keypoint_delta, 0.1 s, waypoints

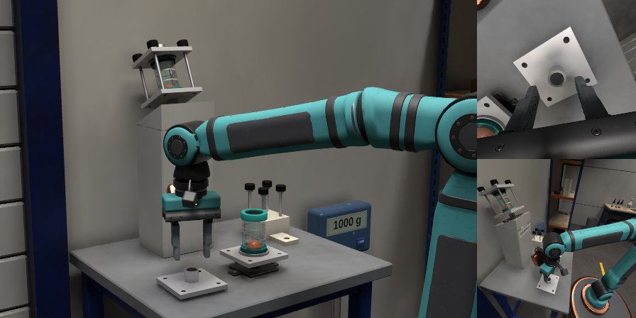R -92 453 1315, 0 100 0, -97 0 -26, 50. Camera 529, 0 19 98, 100 -1 0

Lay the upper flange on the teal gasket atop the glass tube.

R500525500500500500500500500
